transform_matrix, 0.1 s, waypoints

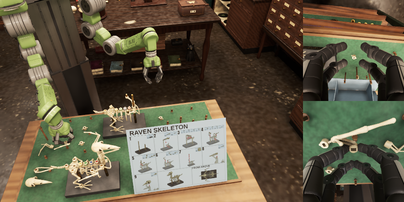R 470 -261 71, -18 6 -98, -46 -89 3, 10, tips 18 -13 146, 18 14 146, -18 6 145, -18 -4 146. L 489 299 182, 19 -9 -98, 44 90 0, 24, tips 18 20 147, 18 -20 146, -18 -19 146, -18 19 146. Base. Camera 1314 -307 979, -59 42 -69, 61 79 -4
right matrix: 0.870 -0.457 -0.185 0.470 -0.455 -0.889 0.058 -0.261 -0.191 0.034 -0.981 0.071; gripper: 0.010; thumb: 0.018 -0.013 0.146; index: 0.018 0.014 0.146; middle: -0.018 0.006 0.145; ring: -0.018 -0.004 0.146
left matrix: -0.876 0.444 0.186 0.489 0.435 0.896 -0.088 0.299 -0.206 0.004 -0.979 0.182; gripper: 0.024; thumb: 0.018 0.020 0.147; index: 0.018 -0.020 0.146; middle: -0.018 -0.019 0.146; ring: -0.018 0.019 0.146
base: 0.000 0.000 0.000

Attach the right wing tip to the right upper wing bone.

right matrix: 0.869 -0.457 -0.188 0.496 -0.455 -0.889 0.059 -0.196 -0.193 0.034 -0.981 0.119; gripper: 0.000; thumb: 0.018 0.006 0.136; index: 0.018 -0.015 0.131; middle: -0.018 -0.020 0.129; ring: -0.018 0.021 0.129
left matrix: -0.877 0.444 0.186 0.489 0.435 0.896 -0.088 0.299 -0.206 0.004 -0.979 0.182; thumb: 0.018 0.020 0.146; middle: -0.018 -0.020 0.146; ring: -0.018 0.020 0.146
base: 0.000 0.000 -0.001
